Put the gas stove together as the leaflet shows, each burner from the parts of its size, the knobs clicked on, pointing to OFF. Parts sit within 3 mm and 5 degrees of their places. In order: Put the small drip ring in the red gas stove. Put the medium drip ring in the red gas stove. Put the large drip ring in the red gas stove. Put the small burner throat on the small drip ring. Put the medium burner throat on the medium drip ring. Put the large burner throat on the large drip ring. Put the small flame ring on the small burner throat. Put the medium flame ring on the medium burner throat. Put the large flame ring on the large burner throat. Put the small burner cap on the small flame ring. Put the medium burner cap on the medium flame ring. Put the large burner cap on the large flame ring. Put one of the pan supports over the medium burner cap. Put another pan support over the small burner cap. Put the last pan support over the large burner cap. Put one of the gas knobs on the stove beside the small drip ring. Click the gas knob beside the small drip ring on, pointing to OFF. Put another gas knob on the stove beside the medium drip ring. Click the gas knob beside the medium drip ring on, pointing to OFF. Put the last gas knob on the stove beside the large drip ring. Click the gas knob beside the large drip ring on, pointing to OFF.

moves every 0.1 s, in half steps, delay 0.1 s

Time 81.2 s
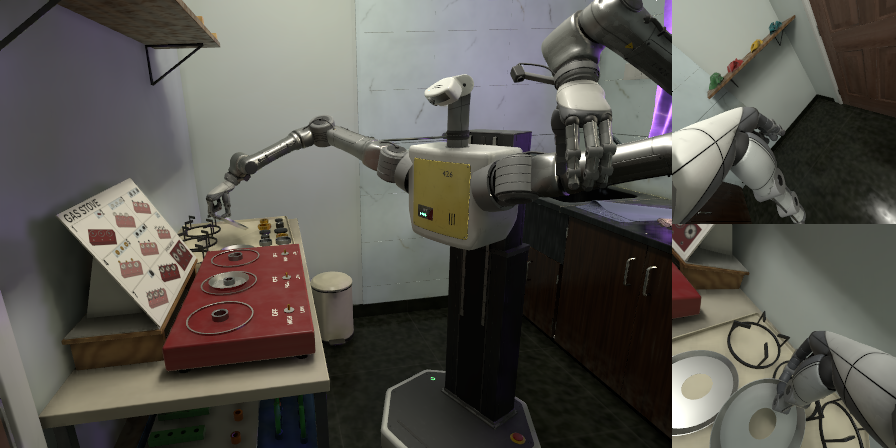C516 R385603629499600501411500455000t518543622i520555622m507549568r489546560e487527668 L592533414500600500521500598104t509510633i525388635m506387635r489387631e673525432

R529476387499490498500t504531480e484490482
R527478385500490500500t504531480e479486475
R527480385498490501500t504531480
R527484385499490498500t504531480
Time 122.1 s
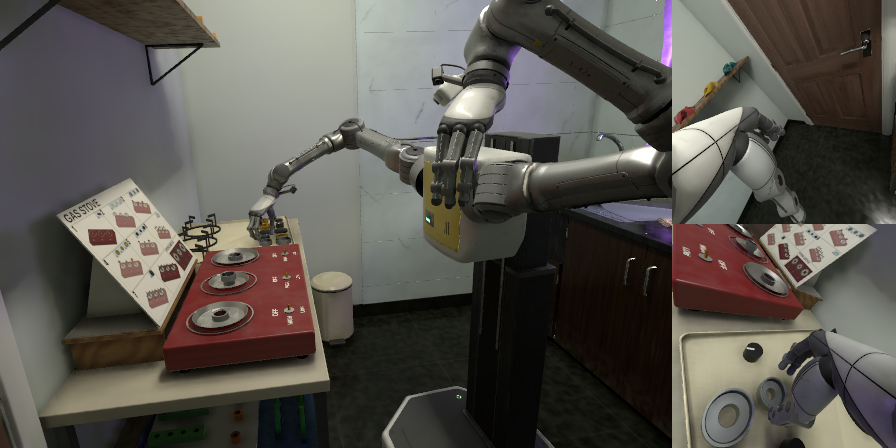C516 R426619626500600500435500424056t513514634i526587636m507587635r489544571e517531665 L542533396500600500553500585104t509510633i525388635m506387635r489387631e625525386

R502512499
R500526497
R500532497
R502526499
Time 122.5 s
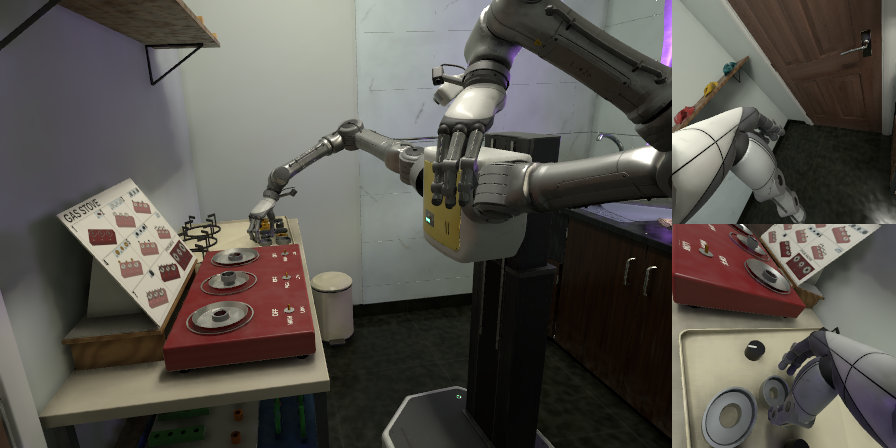C516 R426624625500600500435500424056t513514634i526587636m507587635r489544571e515533665 L542533396500600500553500585104t509510633i525388635m506387635r489387631e625525386

R503514500
hold
hold
hold
Rt500502500i500498500m500498500
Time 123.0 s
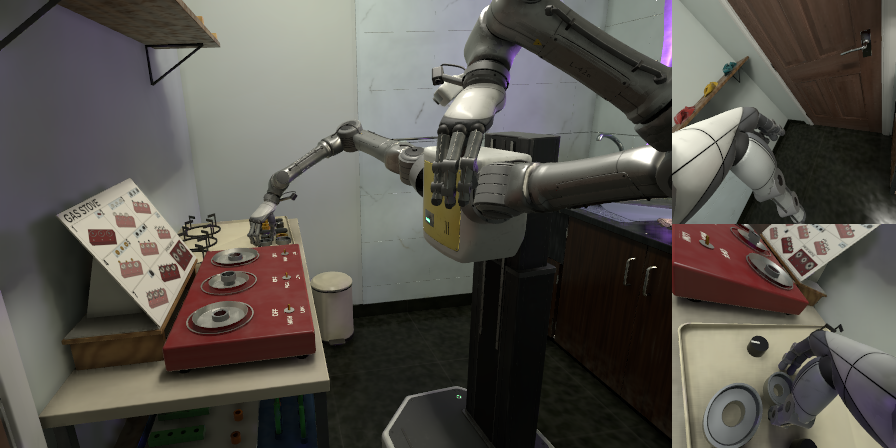C516 R426626625500600500435500424056t513515634i526587636m507587635r489544571e515534665 L542533396500600500553500585104t509510633i525388635m506387635r489387631e625525386

Rt501505500i500495500m500495500
Ri500495500m500495500
Rt501505500i500495500m500495500
Rt501504500i500495500m500495500
Rt500499500i500495500m500495500
Rt500502500i500499500m500499500
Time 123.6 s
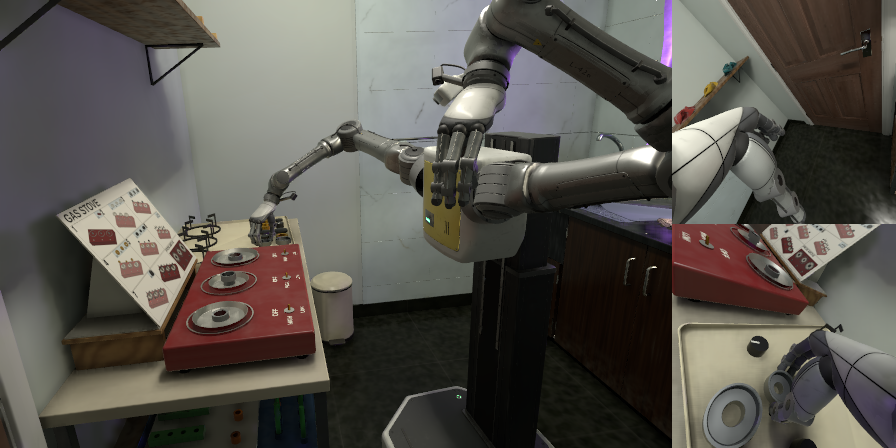C516 R426626625500600500435500424045t513518634i526580636m507580636r489544571e515534665 L542533396500600500553500585104t509510633i525388635m506387635r489387631e625525386

Rt501509499i499498499m500498499r500500499
Rt501516498i499496499m500496499r500500497
Rt501516497i499494499m500494498
R503494500t501515498i499491499m500492498r500500497
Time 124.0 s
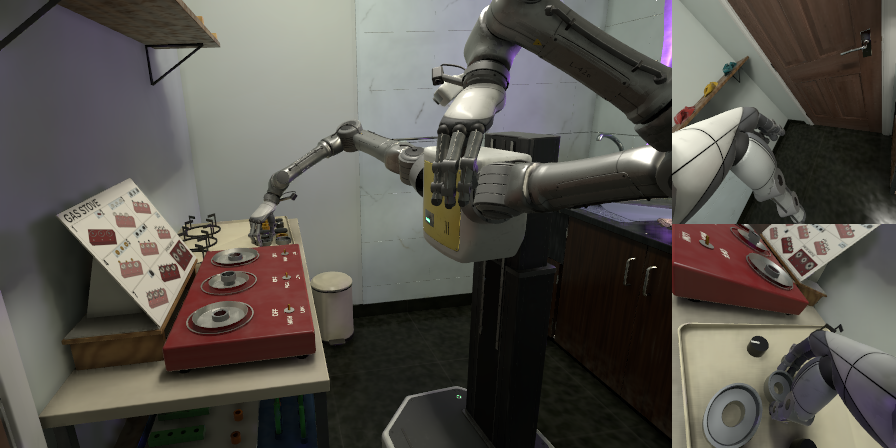C516 R426626625500600500435500424043t514521634i525580635m507581636r489544568e515534665 L542533396500600500553500585104t509510633i525388635m506387635r489387631e625525386

R503476500t501514498m500491498r500500497
R502454499t501514498r500500497
R501428492t501515497r500500497
R502412479t501516497m500493498r500501497e516472501
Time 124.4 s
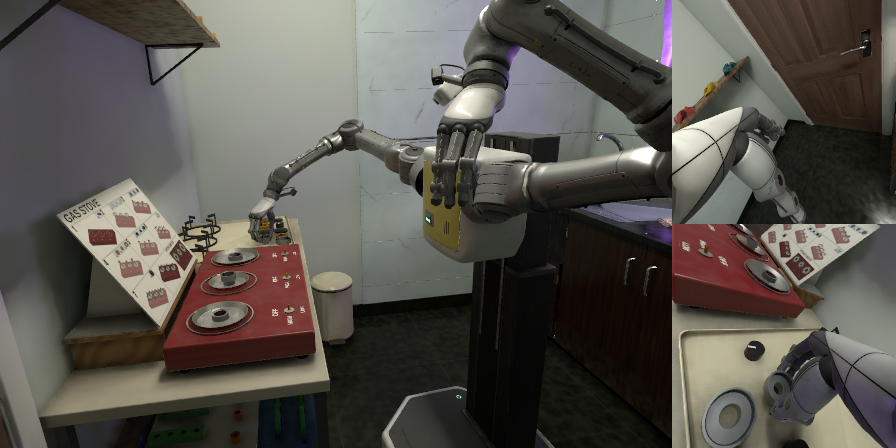C516 R426618625500600500435500424043t514520634i525579636m507580636r489544565e517531666 L542533396500600500553500585104t509510633i525388635m506387635r489387631e625525386

R502416449t501516497r500501497e505470494
R504430420t501515497r500501497
R504448400502498499500t501515497r500501498
R503460393500496500500t501515497
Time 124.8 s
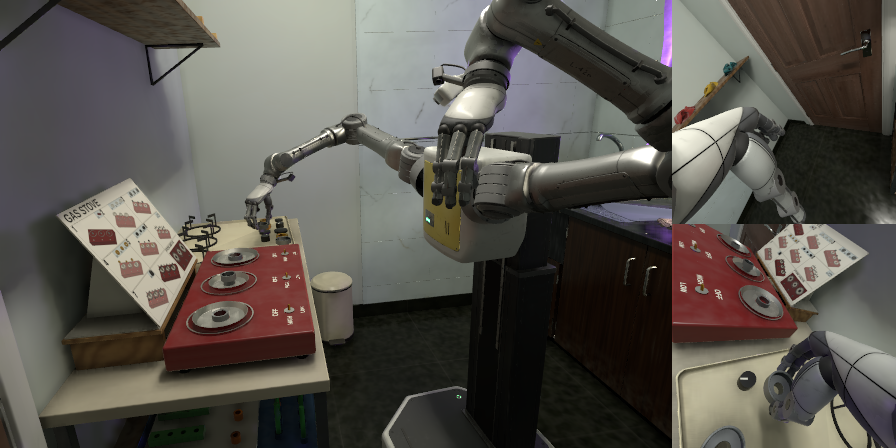C516 R426602608500600501436501423043t514520634i525579636m507580636r489545561e517526664 L542533396500600500553500585104t509510633i525388635m506387635r489387631e625525386

R504472388t501516497r500501499
R504478388498496501500t501516497
R506484386t501515497e452486461
R504486388500496500500t501515498e447484455
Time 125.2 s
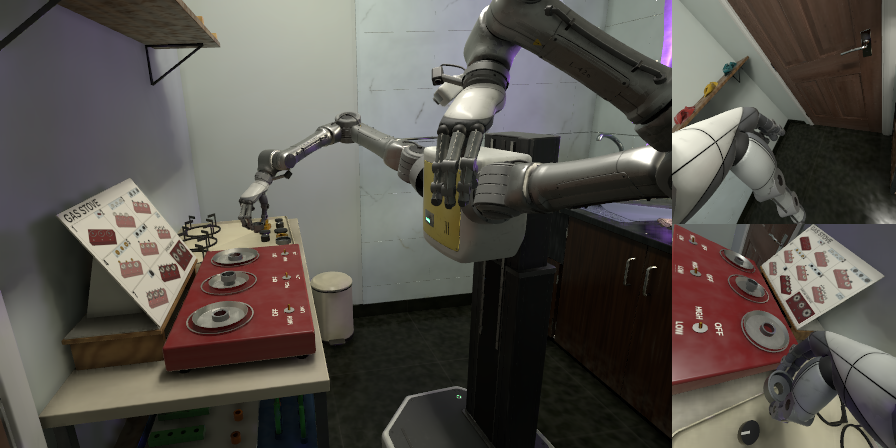C516 R427599585500600500437500422043t514520634i525579636m507580636r489546560e509524658 L542533396500600500553500585104t509510633i525388635m506387635r489387631e625525386

R505488385t501515498e444490451
R503492386t501516497e444494447
R505492385498496501500t501516497i500493499e444494444
R504490388t501516497e445492439
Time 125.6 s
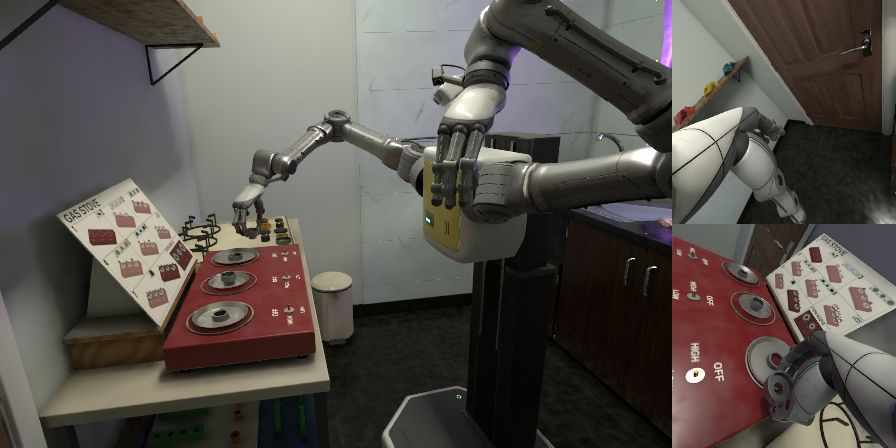C516 R427597561500600501439501420043t514520634i526579636m507580636r489546560e498522647 L542533396500600500553500585104t509510633i525388635m506387635r489387631e625525386

R504490388498496501500t501515497e444496434
R504492388t501515497e445498429
R504490388498498501500t501515497e447498425
R504492388498498501500t501515497e451498420
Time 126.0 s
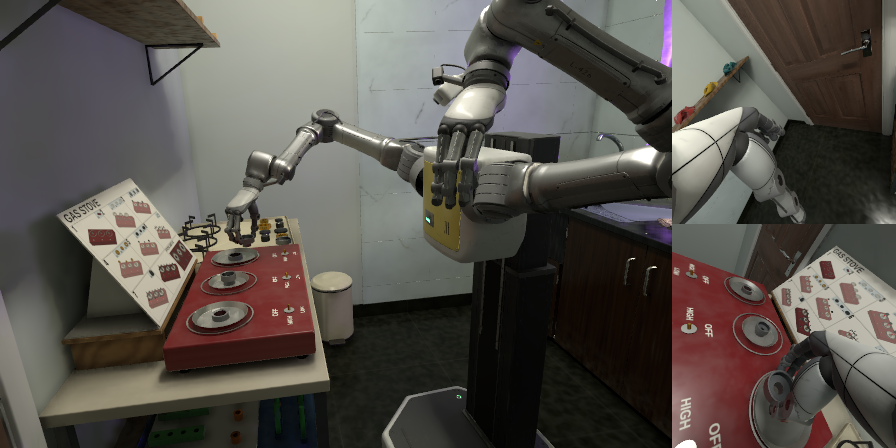C516 R427596540500600501440501420043t514520634i526579636m507580636r489546560e487521633 L542533396500600500553500585104t509510633i525388635m506387635r489387631e625525386

R504492388498496501500t501515497
R503492389t501515498
R503490389498496501500t501515498
R504490388t501515498e464500404
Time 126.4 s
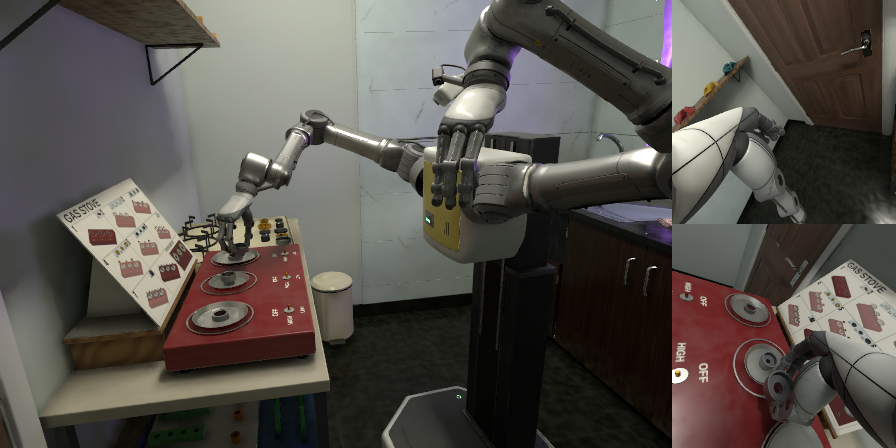C516 R428594517500600501442501418043t514520634i526579636m507580636r489546560e478521616 L542533396500600500553500585104t509510633i525388635m506387635r489387631e625525386

R505490389498498501500t501515497e471496400
R505492389498498501500t501515497
R504494390498496501500t501515497
R503496389t501515497
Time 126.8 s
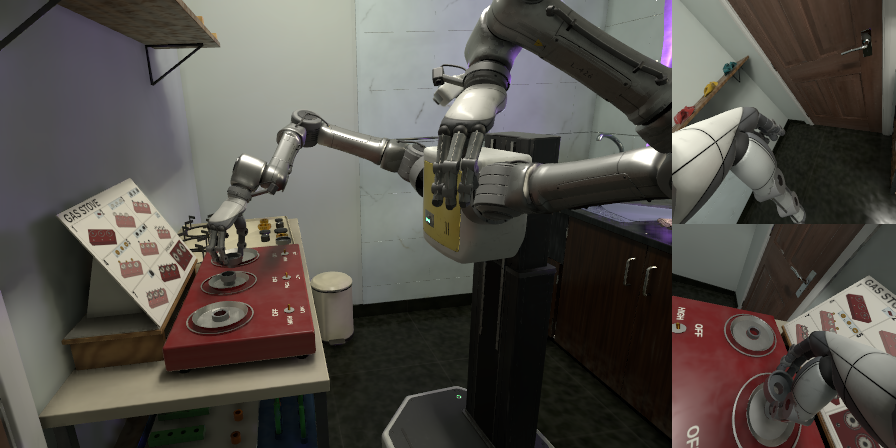C516 R428593491501600500444501417043t514520634i526579636m507580636r489546560e473521596 L542533396500600500553500585104t509510633i525388635m506387635r489387631e625525386

R503500389500496503500t501515497e489514391
R504504390t501515497e495516389
R504508398498498501500t501515497e499522397
R502514409t501515498e501530407
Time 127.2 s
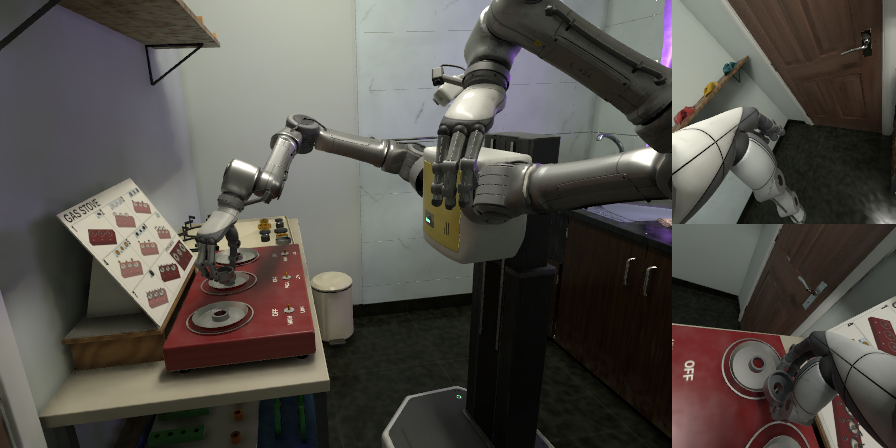C516 R429594471501600501446501416043t514520634i526579636m507580636r489546560e472524574 L542533396500600500553500585104t509510633i525388635m506387635r489387631e625525386

R501522427t501515498e504532420
R501530447t501515498
R502530469t501515497
R501526484t501515497
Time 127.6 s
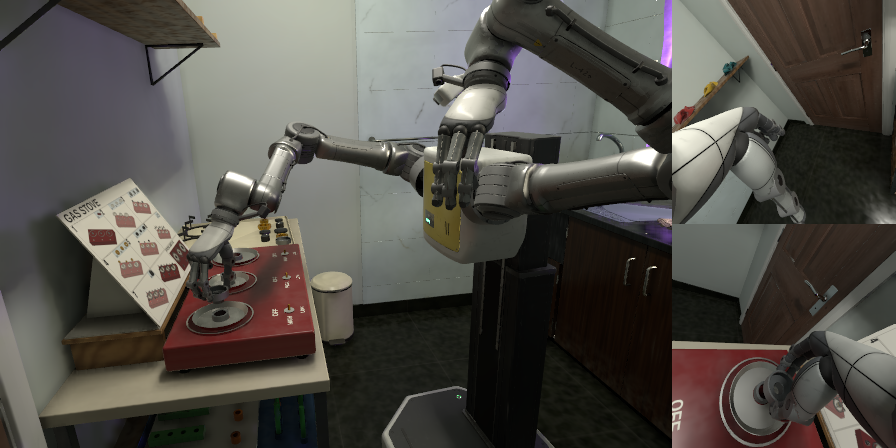C516 R429600458501600500446501416043t514520634i526579636m507580636r489546560e473530561 L542533396500600500553500585104t509510633i525388635m506387635r489387631e625525386

R502518496t501515497
R501512502t501515497
Rt501515497
Rt501515497
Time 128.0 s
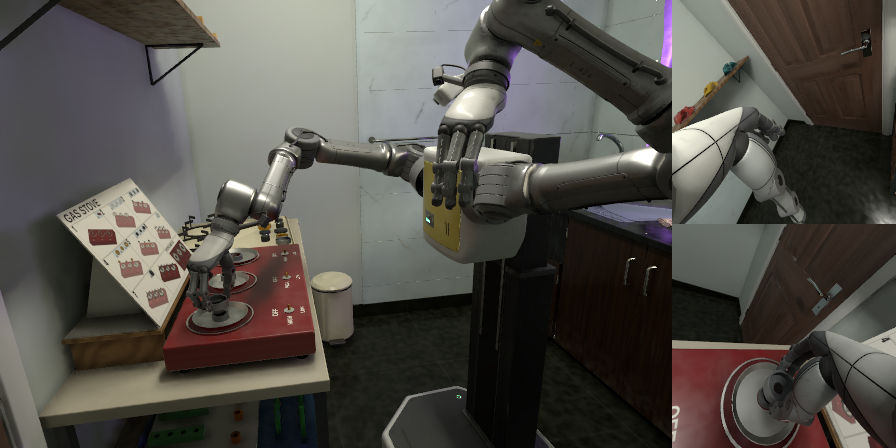C516 R429603457500600500446500416043t514520634i526579636m507580636r489546560e472532560 L542533396500600500553500585104t509510633i525388635m506387635r489387631e625525386

R502498503t501515497
Rt501515497
Rt501515498
Rt501515498
R501498504t501515498
R500496507t501515497
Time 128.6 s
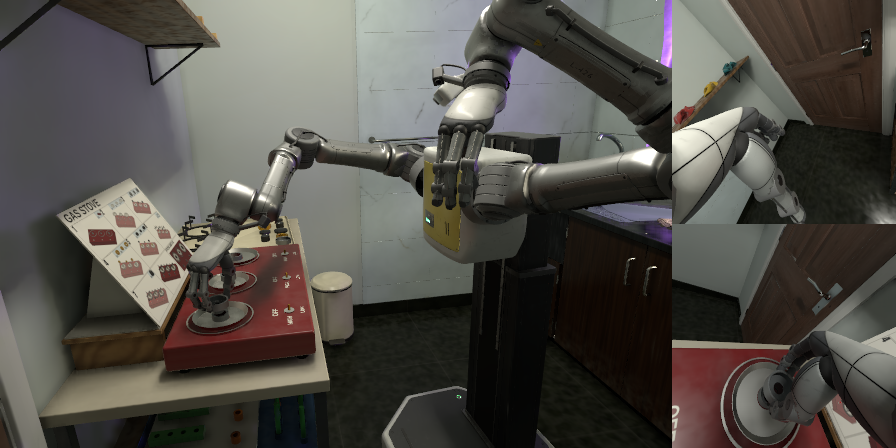C516 R429603457500600500446500416043t514520634i526579636m507580636r489546560e472532560 L542533396500600500553500585104t509510633i525388635m506387635r489387631e625525386

Rt501515497
Rt501515497
R502498503500498500500
hold
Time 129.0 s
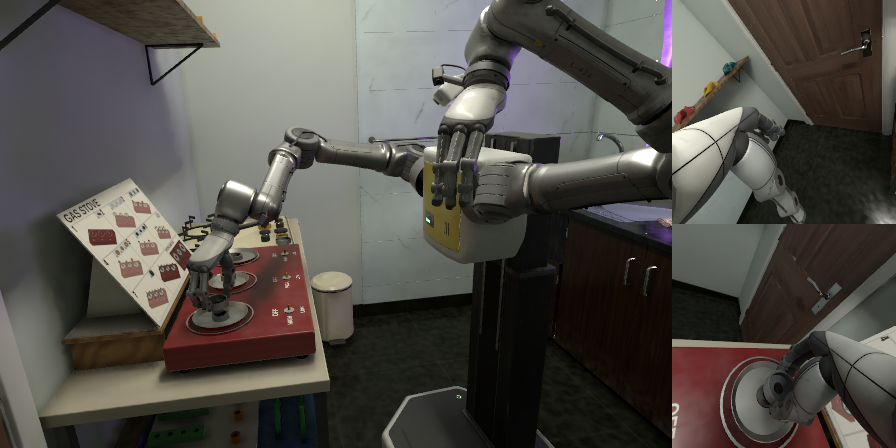C516 R429603458500600500447500415043t514520634i526579636m507580636r489546560e472532561 L542533396500600500553500585104t509510633i525388635m506387635r489387631e625525386

R506500501505500506500
R512502499511500519500
R516504498515500527500
R513506498515500524500
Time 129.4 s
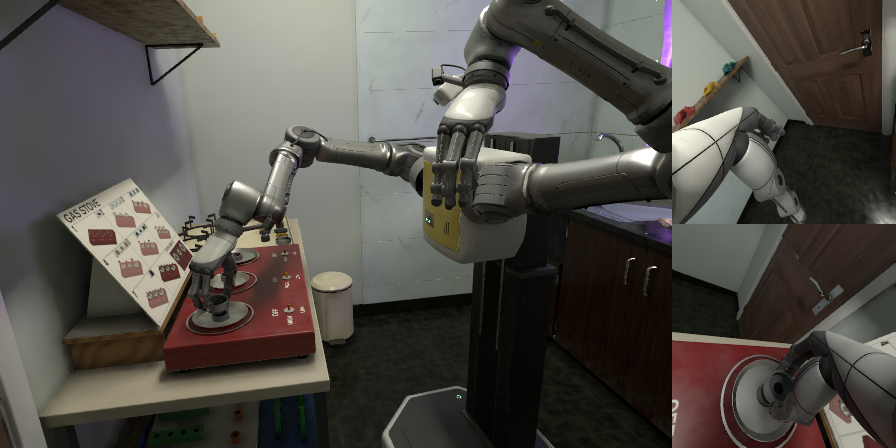C516 R430604457490599507446500416043t514520634i526579636m507580636r489546560e473530559 L542533396500600500553500585104t509510633i525388635m506387635r489387631e625525386

R510506497510500517500
R509504498
R506502501499500498500
R501502504496500491500e499504496
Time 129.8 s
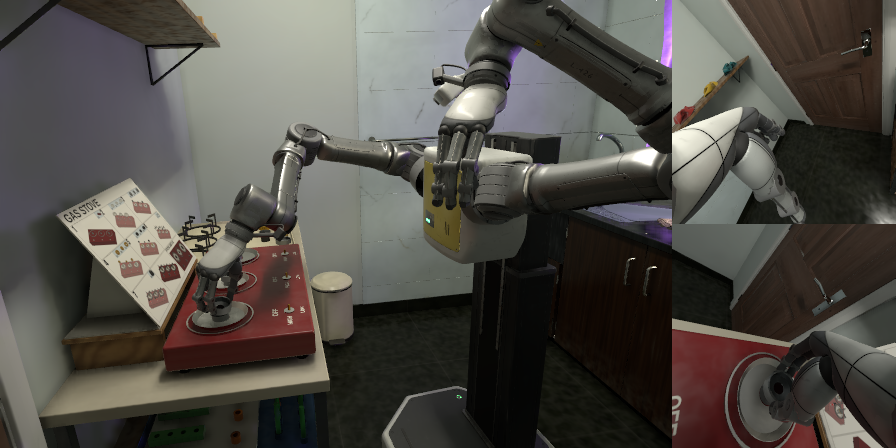C516 R431605457484598510446500416043t514520634i526579636m507580635r489546560e474529556 L542533396500600500553500585104t509510633i525388635m506387635r489387631e624525386

R495504506491500484500
R493506508486500481500
R493508510486500481500
R494508509488500484500
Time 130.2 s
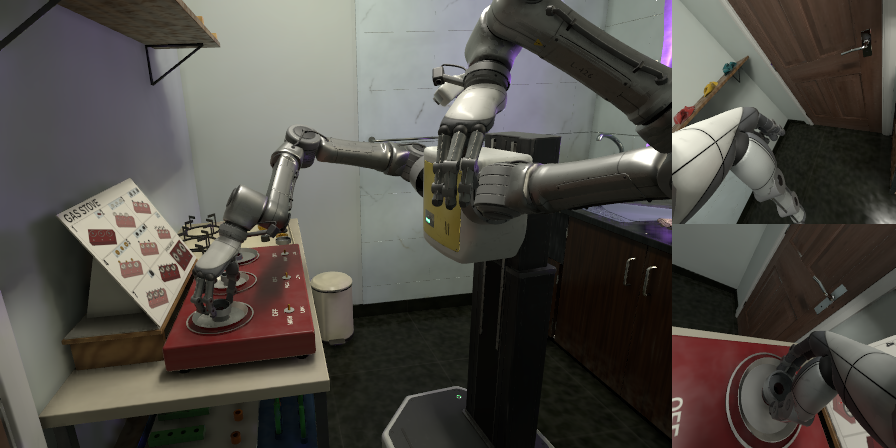C516 R430607457495600503446500416043t514520634i526579636m507580635r489546560e473532559 L542533396500600500553500585104t509510633i525388635m506387635r489387631e625525386

R496508505493500490500
R500502503496500495500i498492498
hold
hold
